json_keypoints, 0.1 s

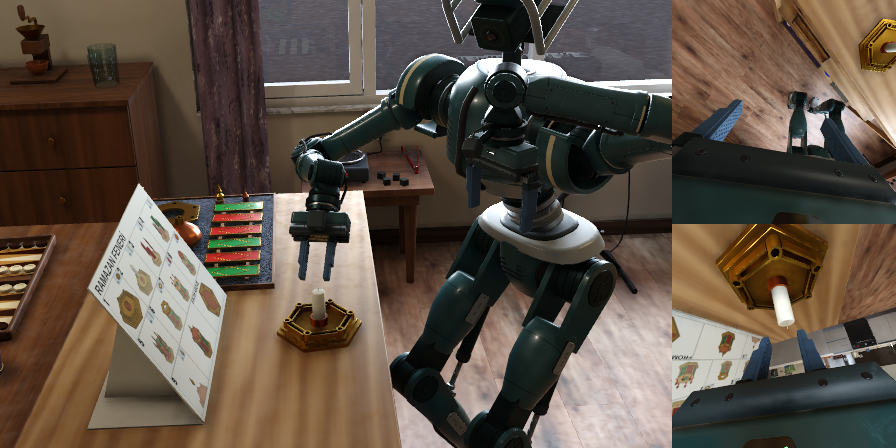R 499 -21 117, 51 54 -67, -70 71 4, 37. L 337 296 315, 0 0 -100, 0 -100 0, 110. Base. Camera 1233 1194 880, -49 -76 -42, -83 56 -3
{"right": {"points": [437.0, -85.3, 197.4, 518.4, -40.7, 116.3, 478.7, -0.4, 118.3]}, "left": {"points": [336.5, 296.3, 434.8, 336.5, 231.3, 314.8, 336.6, 361.3, 314.8]}, "base": [0.0, 0.0, 0.000]}

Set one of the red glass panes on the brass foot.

{"right": {"points": [445.4, -126.4, 227.5, 522.6, -98.9, 132.2, 478.0, -39.6, 142.6]}}
